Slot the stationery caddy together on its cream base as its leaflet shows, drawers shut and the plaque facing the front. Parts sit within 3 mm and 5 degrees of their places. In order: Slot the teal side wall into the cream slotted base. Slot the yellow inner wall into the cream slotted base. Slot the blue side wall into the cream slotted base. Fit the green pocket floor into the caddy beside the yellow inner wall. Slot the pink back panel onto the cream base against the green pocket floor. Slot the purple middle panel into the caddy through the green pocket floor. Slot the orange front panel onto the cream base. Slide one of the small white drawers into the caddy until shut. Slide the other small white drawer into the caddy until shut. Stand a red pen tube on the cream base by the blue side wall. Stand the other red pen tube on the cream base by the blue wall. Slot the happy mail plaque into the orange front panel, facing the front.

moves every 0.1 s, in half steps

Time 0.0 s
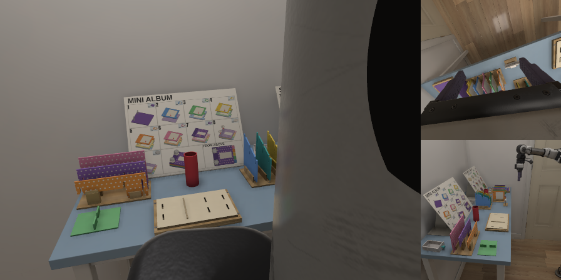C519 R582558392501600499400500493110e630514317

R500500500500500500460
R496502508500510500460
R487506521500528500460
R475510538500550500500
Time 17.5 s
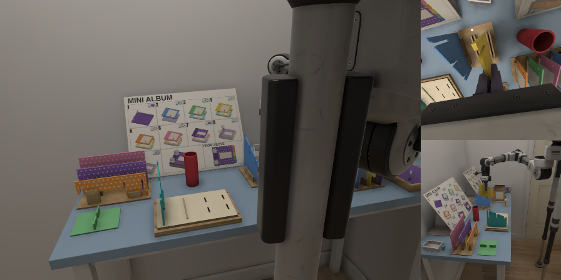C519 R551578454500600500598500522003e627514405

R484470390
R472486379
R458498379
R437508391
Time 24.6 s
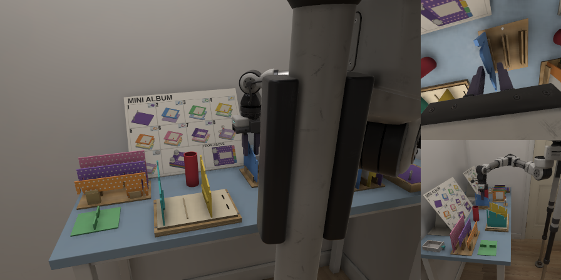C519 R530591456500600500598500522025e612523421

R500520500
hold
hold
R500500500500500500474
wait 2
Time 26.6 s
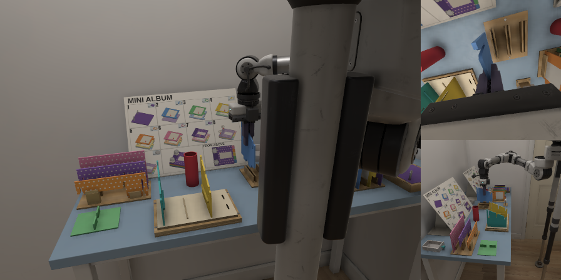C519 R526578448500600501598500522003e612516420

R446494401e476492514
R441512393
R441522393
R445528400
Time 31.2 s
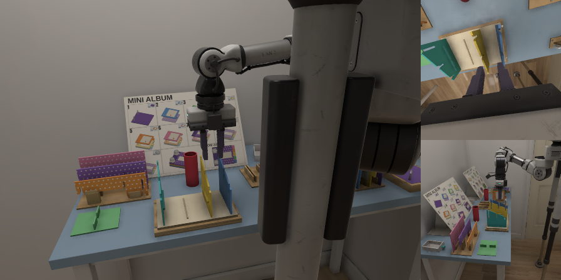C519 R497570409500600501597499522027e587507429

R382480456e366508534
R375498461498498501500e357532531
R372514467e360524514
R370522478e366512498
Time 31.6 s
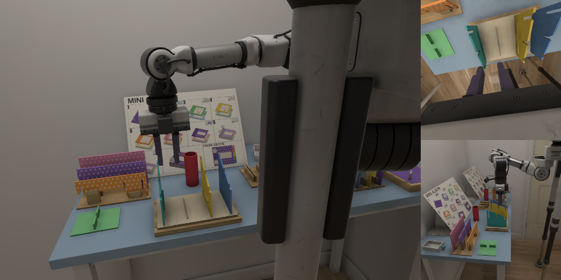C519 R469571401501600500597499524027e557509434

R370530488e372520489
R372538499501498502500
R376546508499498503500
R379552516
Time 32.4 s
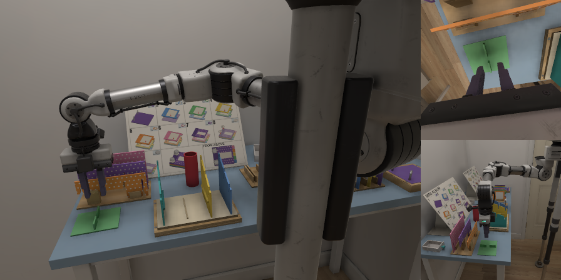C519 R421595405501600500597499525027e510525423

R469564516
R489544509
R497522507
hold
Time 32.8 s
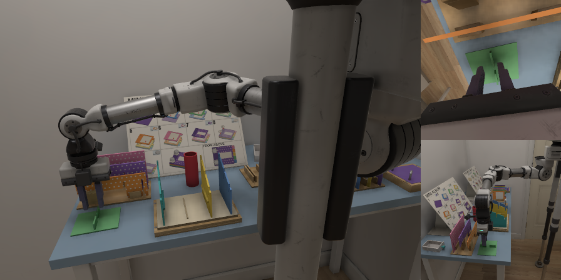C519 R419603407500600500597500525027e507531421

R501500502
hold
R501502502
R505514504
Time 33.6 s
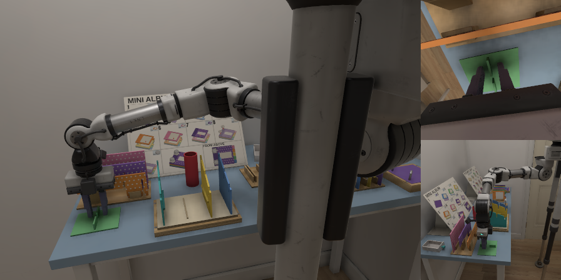C519 R420610408500600500597500525027e508534422

R500506500
hold
R500500500500502500472
hold
hold
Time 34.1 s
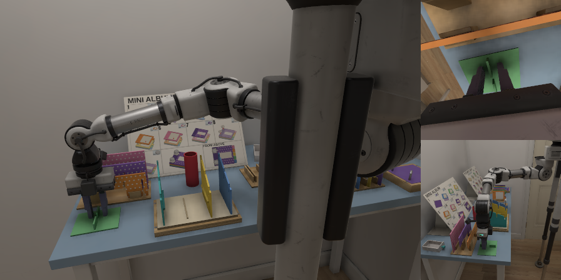C519 R420611408500600500597500525019e508535422

hold
hold
hold
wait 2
R500478500
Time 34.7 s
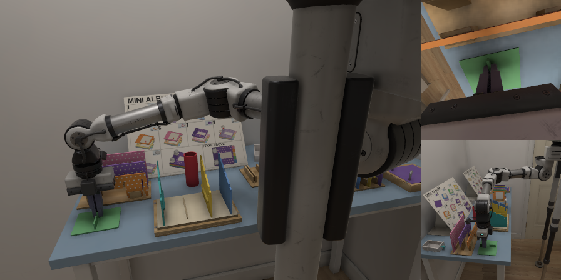C519 R420611408500600500597500525003e508535421

R499454498
R500440500
R502440499499498498500
R504440499
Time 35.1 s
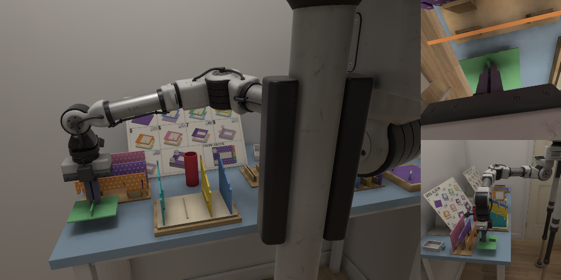C519 R420599408500600500597500525003e508529422

R513440501
R536428503501502494500
R558416504502502492500
R581416506502500489500
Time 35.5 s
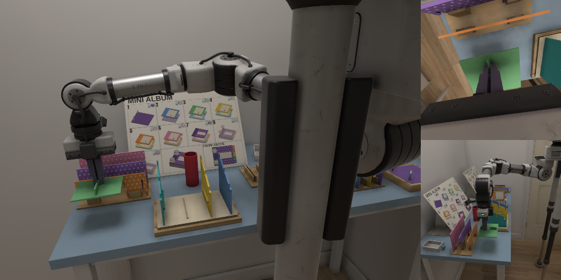C519 R427584408503600501597497524003e514519424

R597424508501500487500
R607434508502502484500
R614446508503502483500e577462521
R619456509503502483500
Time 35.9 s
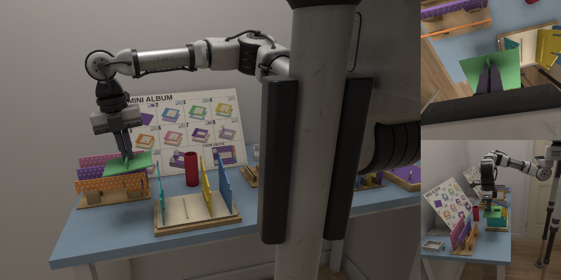C519 R449569410512599503596487524003e530509429

R620468511503502483500
R615488510503502483500
R602506509502502484500
R568522505499502488500
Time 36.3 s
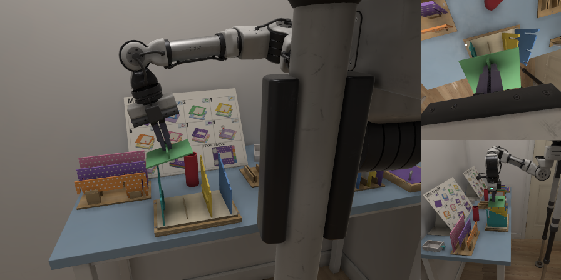C519 R474565412523597506595477522003e548503431

R536528503500500493500
R514520500
R504508499
hold
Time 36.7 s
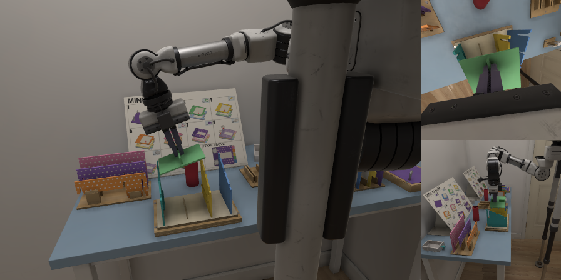C519 R478569412526596506594474522003e550504432

hold
R501506504
R503512505503500501500
R502516503
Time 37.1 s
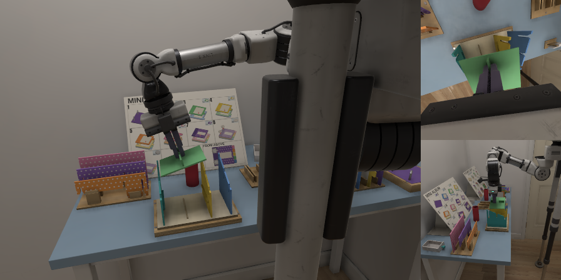C519 R479571413526596507594473522003e551505432

R501516502
R498522501
R497528499
R497536499
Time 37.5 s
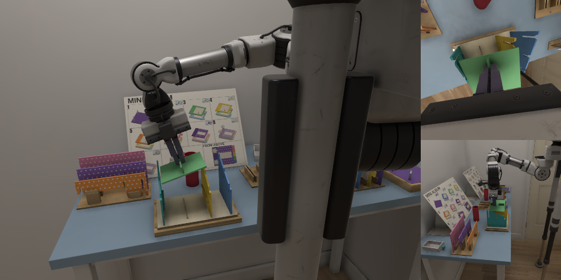C519 R478576413526596507594473522003e550507433

R497542499
R499546498498502508500
R501550502497500517500
R504548502493500526500
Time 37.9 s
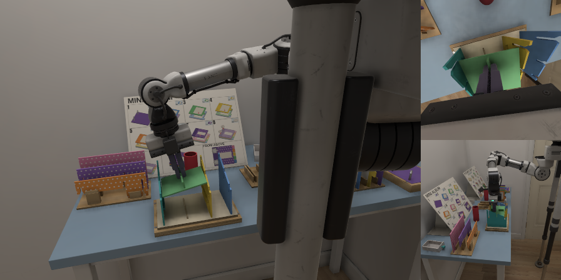C519 R478587413518598505596482522003e552512435

R503542501492500532500e569546514
R503532501493500526500
R503524501497500517500
R500514500498500508500
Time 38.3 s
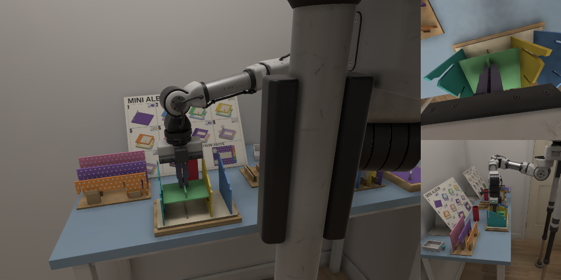C519 R479593413501600501598499522003e564520437

hold
hold
hold
R499504498
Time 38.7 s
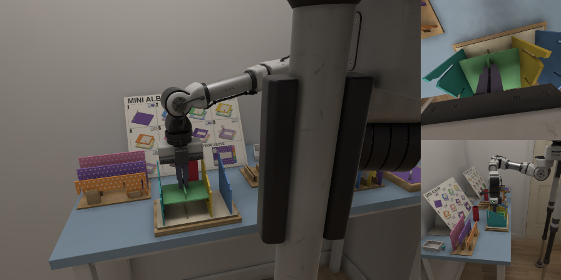C519 R479594413500600501598500522003e565521437

R498508497
R499508498
R500506500
R500504500
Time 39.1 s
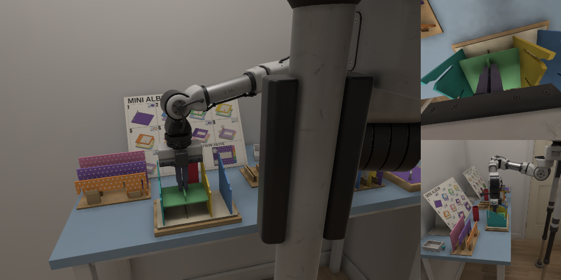C519 R479595413500600501598500522003e564522437

R500504500
hold
hold
R501500497
hold
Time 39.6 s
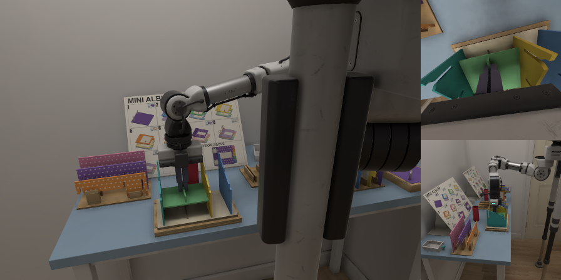C519 R478596413500600500598499522003e564522437

hold
hold
R500500500500500500519
hold
hold
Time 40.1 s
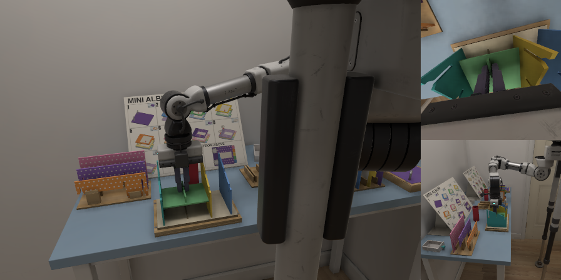C519 R479596412500600501598499522015e564522437

hold
hold
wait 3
R500480500
R500456500
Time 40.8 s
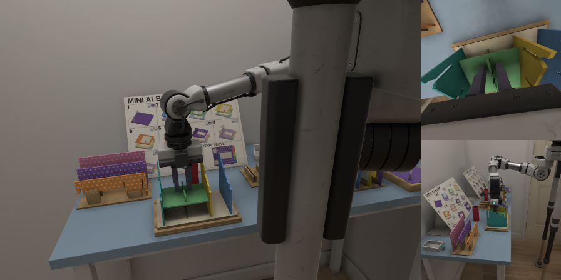C519 R479594412500600500598499522022e564521437

R500440500
R499438498500498500504
R496442501500496500500
R487446506499490498500
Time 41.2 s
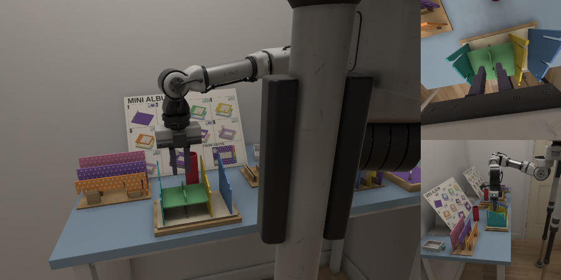C519 R478581413500600501597500523026e565514436

R460446522499470498500
R431448537500448500500
R410464548500432500500
R399484553501422502500
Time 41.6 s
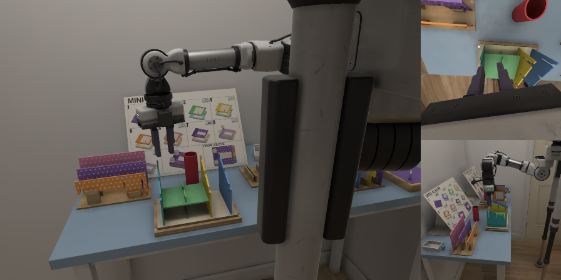C519 R465571420501600500583499556026e553513435

R394500557501420502500
R393510559501420502500
R393518559501418502500
R394522557501420502500
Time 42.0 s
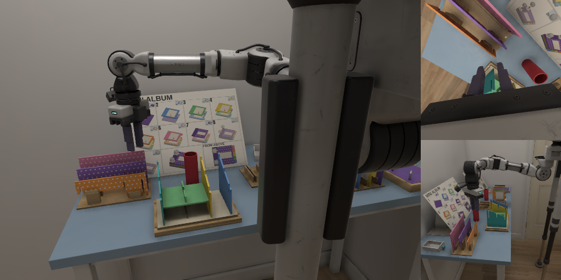C519 R442572432501600499536500593026e531519432

R400524555502424503500
R407526552504430502500
R430522539504446502500
R455514526504466502500
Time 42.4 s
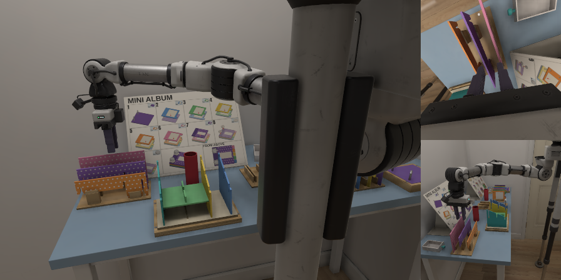C519 R423577442501600499486501599026e510524422

R478508514501484502500
R492504506501494502500
hold
hold
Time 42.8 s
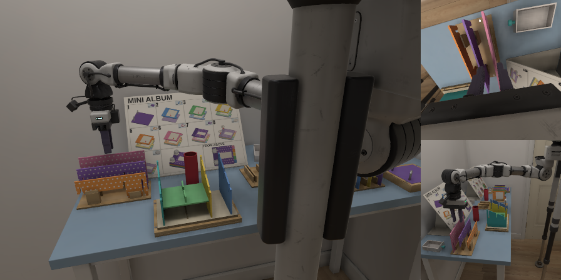C519 R420578444500600500478501598026e506525420

R501522509
R501542516
R501552512
R499546503
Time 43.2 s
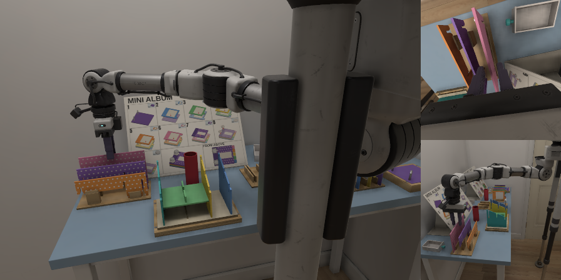C519 R420585446500600500479500598026e506529420

R500530500
hold
hold
R500500500500498500474
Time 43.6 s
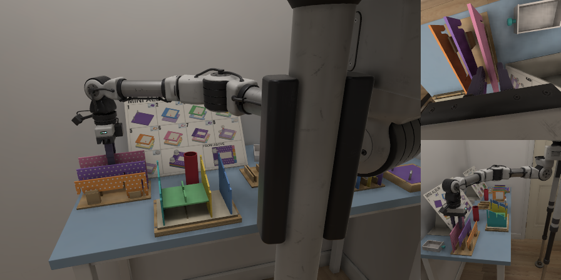C519 R420589446500600500478500598026e506531420

hold
hold
hold
hold
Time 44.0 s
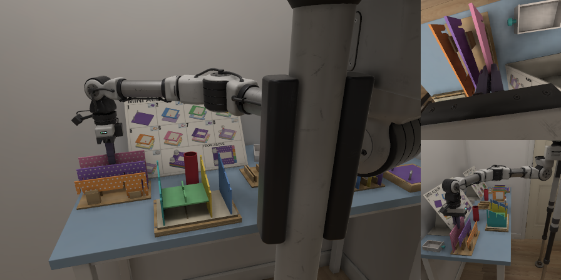C519 R420589446500600500478500597003e506531420

hold
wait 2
R500476500
R500454500
R502446499
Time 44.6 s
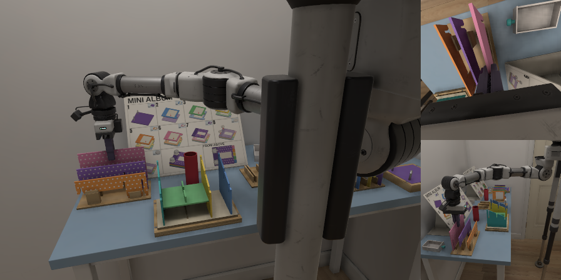C519 R420584446500600500478500598003e506528420

R507448500
R524436503
R544422504
R574422503
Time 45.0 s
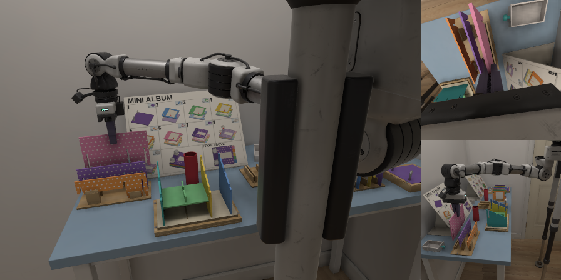C519 R425570447500600500478500598003e512521423

R598430499
R611440491499500498500
R617450477
R617460463
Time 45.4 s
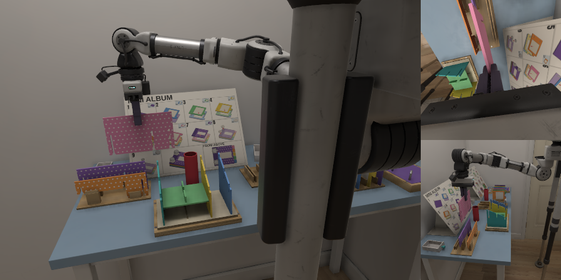C519 R448557445500600501478499598003e536513432

R615466449498500497500e610484518
R609474437
R601480425
R586488423499500498500
